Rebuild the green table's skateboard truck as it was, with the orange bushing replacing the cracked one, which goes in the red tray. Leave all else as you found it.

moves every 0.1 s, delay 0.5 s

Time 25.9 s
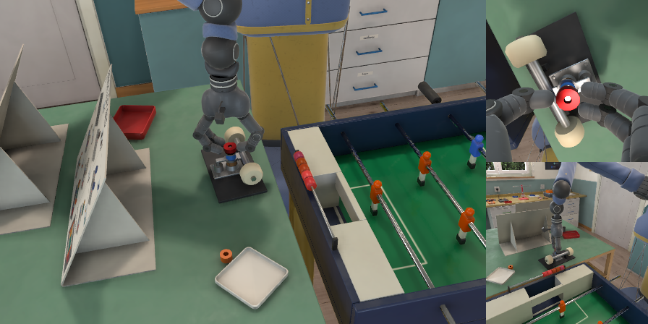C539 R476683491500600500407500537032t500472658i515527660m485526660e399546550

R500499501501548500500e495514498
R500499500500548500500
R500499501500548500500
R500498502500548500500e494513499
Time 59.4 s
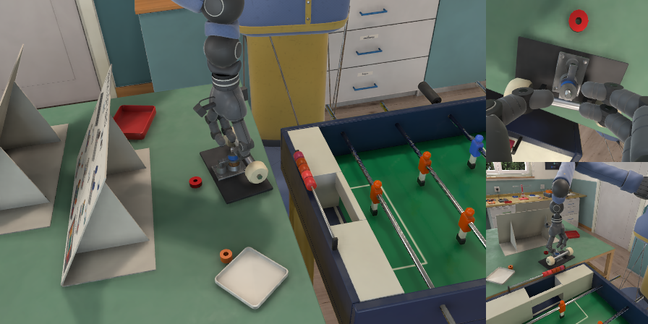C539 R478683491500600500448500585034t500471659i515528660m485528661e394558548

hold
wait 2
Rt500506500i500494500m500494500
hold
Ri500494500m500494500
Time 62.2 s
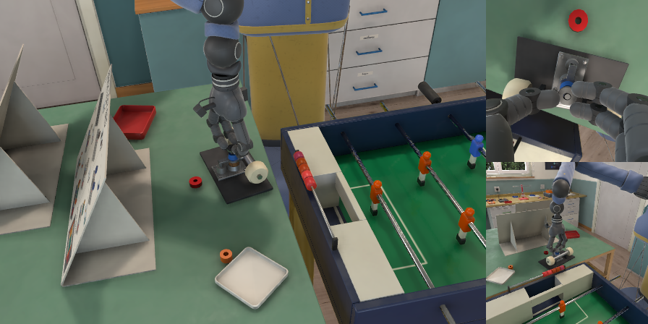C539 R478681491500600500448500585013t500479659i515515660m485515660e393556549

R479507469500486501500e506503495
R479511467500485500500e507505494
R479514468499484500500
R481518470499484500500
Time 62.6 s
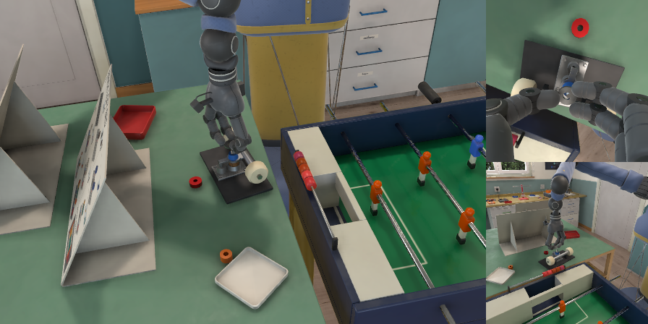C539 R476677488500600500443500582013t500479659i515515660m485514660e393555549

R482523473499485501500
R486527478499487501500
R491526486499490500500
R496522494499493500500e500520494
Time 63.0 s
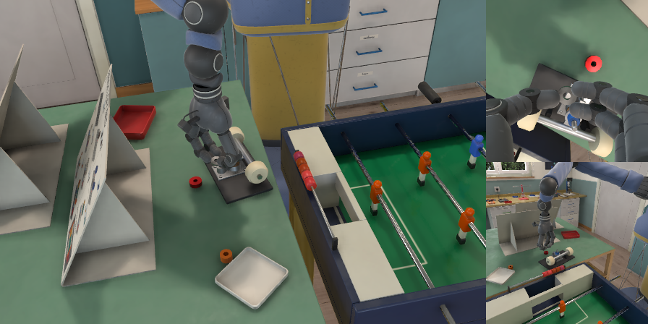C539 R467681473500600501427500569013t500479659i515515660m485514660e397556547

R499515499e497520496
R501510501e496519497
R501504501
hold
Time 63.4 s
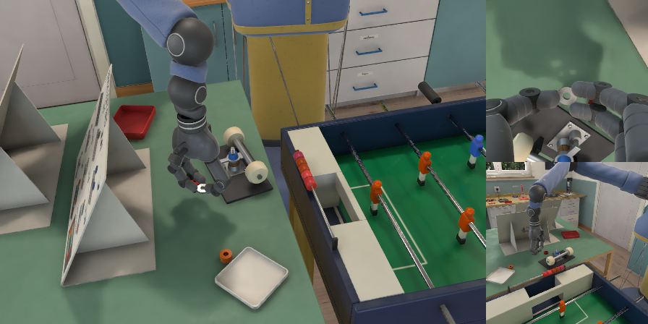C539 R460692462500600501414499552013t500479659i515515660m485514660e400562543

R501498501499500500500
hold
hold
R501500501
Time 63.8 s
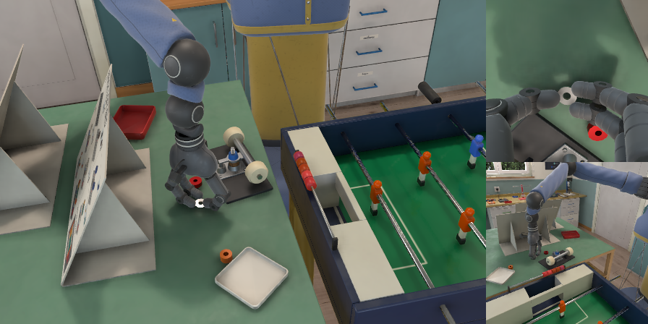C539 R459699461500600500412500548013t500479659i515515660m485514660e399568542

R501501501
R501501501
R501500501
R501500501
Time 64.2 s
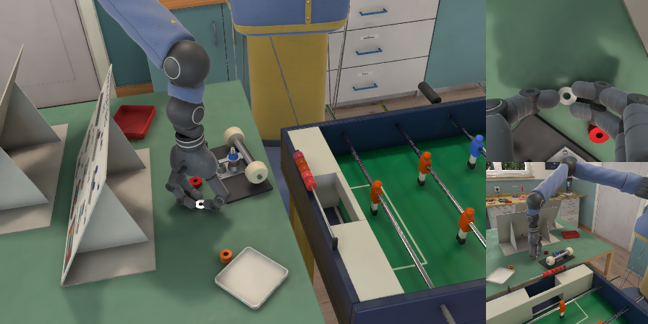C539 R459699461500600500412500548013t500479659i515515660m485514660e398568542

R501501501
R501502501
R501498501
hold
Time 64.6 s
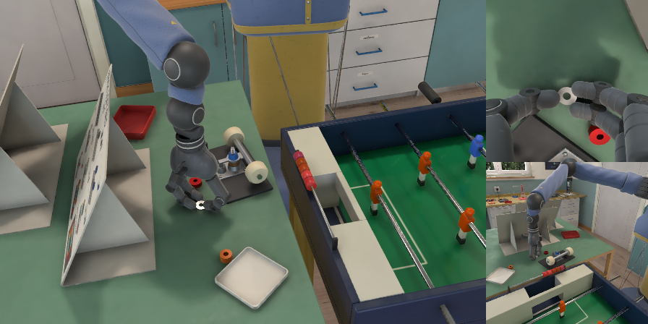C539 R459700461500600500412500548013t500479659i515515660m485514660e398569542

hold
hold
hold
hold
